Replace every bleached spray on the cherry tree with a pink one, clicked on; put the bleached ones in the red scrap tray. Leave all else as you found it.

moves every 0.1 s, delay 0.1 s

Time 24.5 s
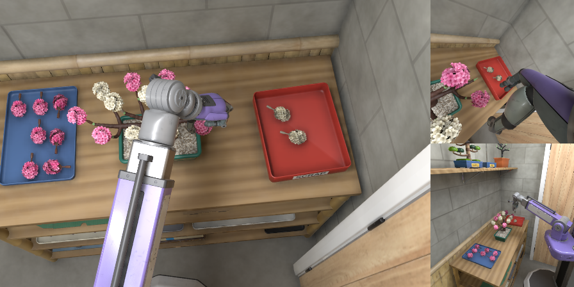C567 R488748372499599485588508547070t515505622i524590623m507590623r491531578l482532570e459703341

R449504504492509489500
R469512504494506493500
R486515503496503497500
R497510501
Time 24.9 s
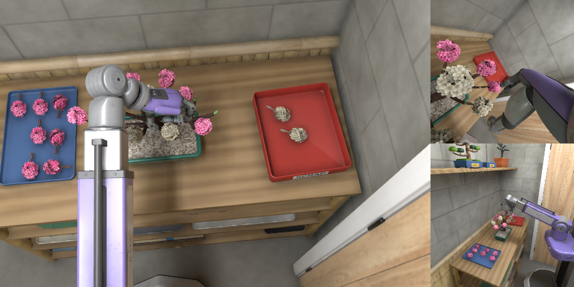C567 R471749373510597476593500537070t515505622i524590623m507590623r491531578l482532570e442708348

R500504500
hold
hold
hold
R500509499t500503500i499497500m500497499
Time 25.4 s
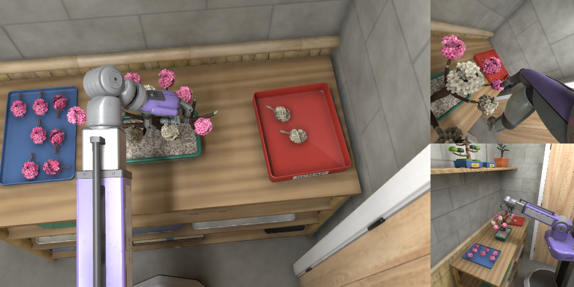C567 R470751373510596475593500536070t515505622i524590623m507590623r491531578l482532570e442709348

R500519498501499500500t500504500i499496500m500495499
R500524497i500495500m500495500
R500522498t500503500i500494500m500495500
R500516499t500503500i500494500m500495500
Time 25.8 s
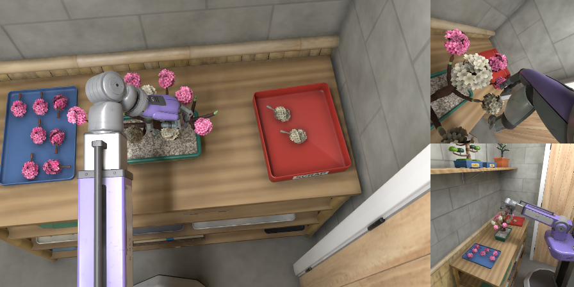C567 R470758373510597476593500537062t515508622i524585623m507585623r491531578l482532570e442715346

R500510500t500503500i500494500m500495500
R500504500t500503500i500494500m500495500
Rt500503500i500494500m500495500
Rt500504500i500495500m500495500
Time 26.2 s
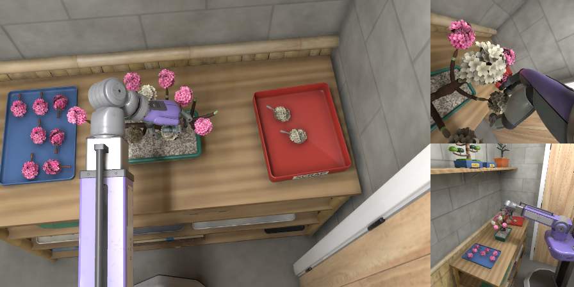C567 R470762373510597476593500537052t515512622i524578623m507579623r491531578l482532570e442718346

Rt500504500i500495500m500496500
Rt500504500i500496500m500496500
Rt500504500i500496500m500496500
Rt500499500i500501500m500496500
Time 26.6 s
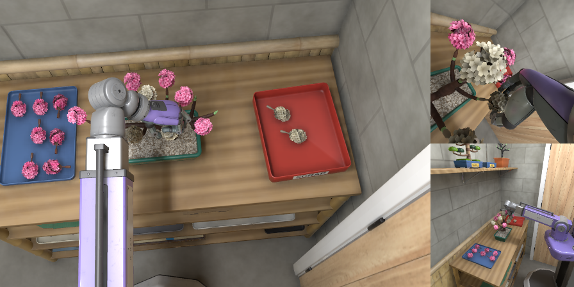C567 R470762373510597476593500537043t515515622i524574623m507573623r491531578l482532570e442718346

Rt500507499i500497499
Rt501523495i499488498m499490497r500499496l501500498
Rt503538487i498480496m499483494l501499496
Rt504541484i498478495m499480492r500499496l502499496
Rt504541483i497477494m499478491r500499496l502499496
Ri497476494r500499496l502500496
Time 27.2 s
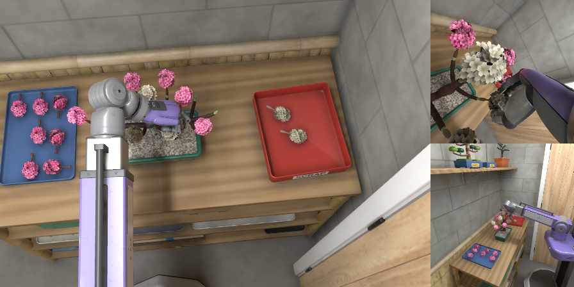C567 R470762373510597476593500537039t515519622i524572623m507572623r492530575l483531566e442718346

Rr500499496l501499496
R501497499r500499496l501499496
R502494497r500499496l500499496
R502488495
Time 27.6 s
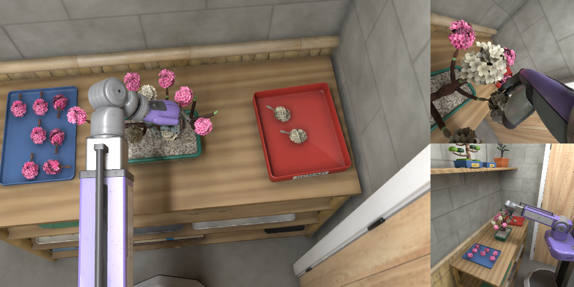C567 R470762373510597476593500537039t515519622i523572623m506572623r492529571l484530561e442717346

R503483494r500499496
R502485495r500500496l500501498
R502489496
hold
